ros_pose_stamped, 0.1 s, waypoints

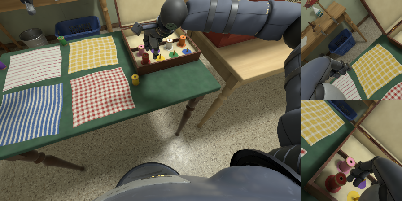R 589 -119 918, 0 0 -100, 98 22 0, 43, tips 14 18 124, 24 76 125, 6 76 125, -10 40 66, -21 39 59. L 558 177 1152, 0 0 -100, -100 0 0, 96, tips 15 12 123, 21 -106 124, 4 -106 125, -13 -107 122, -28 -104 102. Base. Head -12 58. Camera 118 -14 1304, 52 -11 -85, -21 -98 0
right_pose: {position: {x: 0.5886, y: -0.1188, z: 0.9175}, orientation: {x: 0.626, y: 0.780, z: 0.000, w: 0.002}}
right_gripper: {position: 0.0430}
right_thumb: {thumb_x: 0.0145, thumb_y: 0.0180, thumb_z: 0.1239}
right_index: {index_x: 0.0237, index_y: 0.0761, index_z: 0.1251}
right_middle: {middle_x: 0.0062, middle_y: 0.0759, middle_z: 0.1250}
right_ring: {ring_x: -0.0096, ring_y: 0.0401, ring_z: 0.0657}
right_little: {little_x: -0.0210, little_y: 0.0386, little_z: 0.0591}
left_pose: {position: {x: 0.5577, y: 0.1771, z: 1.1517}, orientation: {x: 0.707, y: -0.707, z: 0.000, w: 0.000}}
left_gripper: {position: 0.0960}
left_thumb: {thumb_x: 0.0151, thumb_y: 0.0120, thumb_z: 0.1231}
left_index: {index_x: 0.0211, index_y: -0.1056, index_z: 0.1242}
left_middle: {middle_x: 0.0040, middle_y: -0.1062, middle_z: 0.1253}
left_ring: {ring_x: -0.0125, ring_y: -0.1069, ring_z: 0.1215}
left_little: {little_x: -0.0281, little_y: -0.1044, little_z: 0.1022}
base: {forward: 0.0000, left: 0.0000, turn_left: 0.000}
head: {pan: -0.209, tilt: 1.012}

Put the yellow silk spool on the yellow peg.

right_pose: {position: {x: 0.5544, y: -0.0671, z: 0.9105}, orientation: {x: 0.603, y: 0.798, z: 0.002, w: 0.000}}
right_thumb: {thumb_x: 0.0146, thumb_y: 0.0181, thumb_z: 0.1239}
right_index: {index_x: 0.0236, index_y: 0.0755, index_z: 0.1251}
right_middle: {middle_x: 0.0061, middle_y: 0.0756, middle_z: 0.1249}
right_ring: {ring_x: -0.0097, ring_y: 0.0400, ring_z: 0.0653}
right_little: {little_x: -0.0207, little_y: 0.0388, little_z: 0.0587}
left_pose: {position: {x: 0.5577, y: 0.1772, z: 1.1508}, orientation: {x: 0.707, y: -0.707, z: 0.000, w: 0.000}}
head: {pan: -0.207, tilt: 1.011}
